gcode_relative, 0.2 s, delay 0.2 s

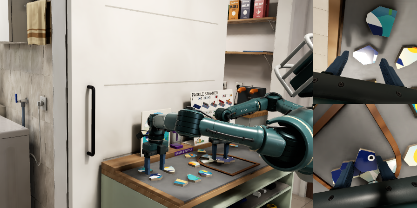R 457 -48 50, 0 0 -100, 43 90 0, 51. L 542 314 49, 0 0 -100, -3 -100 0, 73. Base. Camera -336 1215 520, 69 -71 -15, -71 -70 4

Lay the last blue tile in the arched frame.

T1 G91 G1 X-1.4 Y-0.3 Z-7.3 A0.0 B0.0 C0.0 S47.0
T2 G91 G1 X-0.1 Y-1.3 Z-7.7
